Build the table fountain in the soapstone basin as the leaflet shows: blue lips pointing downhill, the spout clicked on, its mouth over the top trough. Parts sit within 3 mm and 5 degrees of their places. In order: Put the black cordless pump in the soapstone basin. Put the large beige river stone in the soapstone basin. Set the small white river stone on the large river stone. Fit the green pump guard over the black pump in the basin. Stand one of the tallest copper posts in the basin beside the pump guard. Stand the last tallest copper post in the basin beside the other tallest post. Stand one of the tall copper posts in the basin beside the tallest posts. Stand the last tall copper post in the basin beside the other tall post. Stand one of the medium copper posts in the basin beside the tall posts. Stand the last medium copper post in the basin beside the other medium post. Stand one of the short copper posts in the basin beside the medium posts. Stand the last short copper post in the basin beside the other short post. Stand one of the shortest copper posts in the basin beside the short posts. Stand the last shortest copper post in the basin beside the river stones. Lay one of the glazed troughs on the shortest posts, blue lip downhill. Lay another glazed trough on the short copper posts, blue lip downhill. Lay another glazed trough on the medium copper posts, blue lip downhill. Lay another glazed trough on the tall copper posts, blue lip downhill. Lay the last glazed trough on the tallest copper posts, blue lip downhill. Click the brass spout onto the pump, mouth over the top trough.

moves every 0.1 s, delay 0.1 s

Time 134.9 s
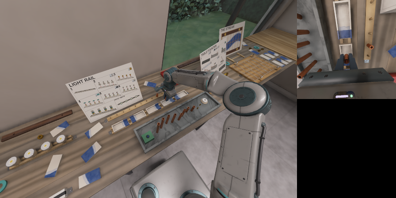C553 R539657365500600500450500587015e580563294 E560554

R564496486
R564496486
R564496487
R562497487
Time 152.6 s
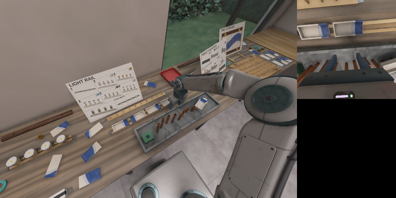C553 R542656349500600500582500557062e571546283 E560554

R444503490500461500500
R444503489499460500500
R445503490499460501500
R445503490500460501500
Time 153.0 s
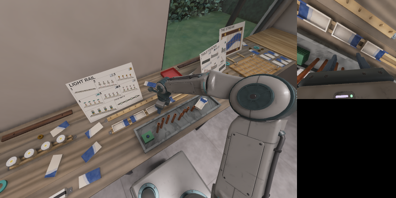C553 R518657344500600500537500593062e565548288 E560554

R444503490500460500500
R444503490500461500500
R448505491500463501500
R454506491500466501500
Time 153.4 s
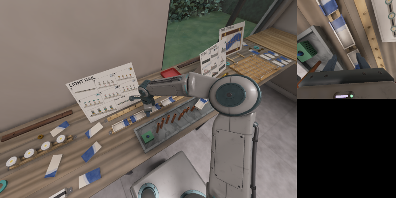C553 R495658340500600500480500598062e556554294 E560554

R466509493500475500500
R480512496500486500500
R492509498500494500500
R498504499
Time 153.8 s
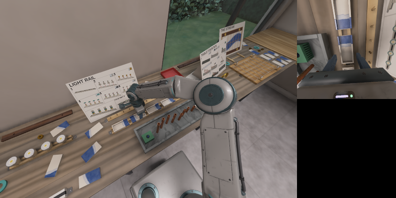C553 R483663337500600500450501587062e548561299 E560554

hold
hold
R500510500
R500521500501500501500
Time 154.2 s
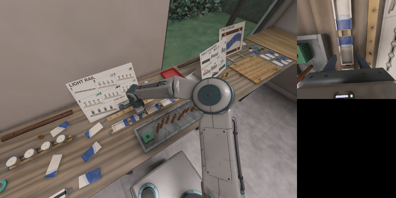C553 R482664337500600500450500587062e548562300 E560554

R500525500e499514508
R500520499
R500511499
R500504499500500500480
